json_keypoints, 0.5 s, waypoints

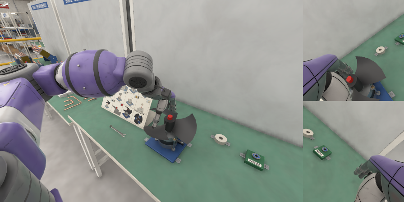R 528 -269 205, 0 0 -100, 98 22 0, 96, tips 15 -12 123, 21 106 124, 4 106 125, -13 107 122. L 414 271 276, 0 0 -100, -100 -4 0, 96, tips 15 12 123, 21 -106 124, 4 -106 125, -13 -107 122. Base. Head 42 32. Camera 109 59 570, 63 57 -53, 67 -74 0
{"right": {"points": [527.6, -269.2, 325.1, 471.1, -281.5, 205.0, 584.3, -256.2, 205.2], "thumb": [15.0, -12.1, 123.0], "index": [21.1, 105.7, 124.2], "middle": [3.9, 106.4, 125.3], "ring": [-12.6, 106.8, 121.6]}, "left": {"points": [414.7, 271.1, 395.7, 356.3, 268.8, 275.9, 472.2, 273.7, 275.5], "thumb": [15.0, 12.0, 123.1], "index": [21.1, -105.7, 124.2], "middle": [4.0, -106.2, 125.3], "ring": [-12.6, -106.9, 121.5]}, "base": [0.0, 0.0, 0.000], "head": [0.735, 0.554]}

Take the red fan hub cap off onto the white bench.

{"right": {"points": [527.8, -268.5, 325.2, 471.3, -280.9, 205.1, 584.5, -255.6, 205.3], "thumb": [14.9, -12.0, 123.1], "index": [21.1, 105.6, 124.2], "middle": [3.9, 106.3, 125.3], "ring": [-12.6, 106.7, 121.6]}, "left": {"points": [414.9, 271.9, 395.5, 356.6, 269.5, 275.7, 472.5, 274.4, 275.3]}, "base": [72.9, 72.7, -0.002]}
